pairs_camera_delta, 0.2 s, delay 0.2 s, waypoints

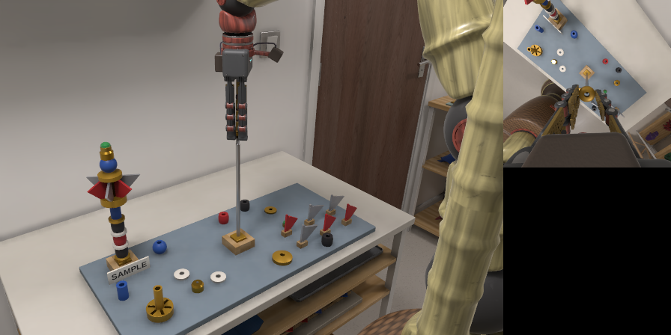R -29 -90 969, -1 89 45, 12 -44 89, 34. Base. Camera 1471, 1 -90 -44

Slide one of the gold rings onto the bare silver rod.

position x=-1 y=+25 z=+12 rotation rx=-0.1 ry=+0.4 rz=+0.3 grip=-2 | base forward=-1 left=+0 turn_left=+0.0
